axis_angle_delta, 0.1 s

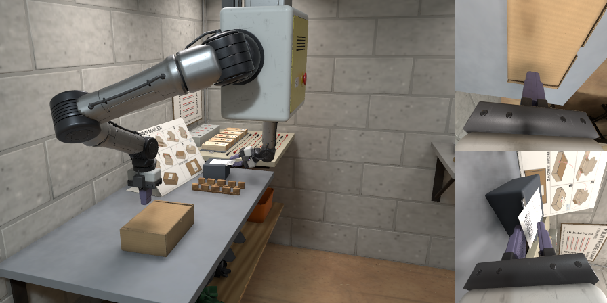R 305 -652 83, 95 5 -31, 31 2 95, 24. L 379 54 152, 0 0 -100, -100 -5 0, 0. Base. Camera -247 1085 639, 31 -91 -27, -95 -32 -1

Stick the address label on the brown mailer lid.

right position: 0.2 0.0 0.0; rotation: -0.41 0.67 -0.62 0.1
left position: 0.0 0.0 0.0
base: 0.0 0.0 0.0
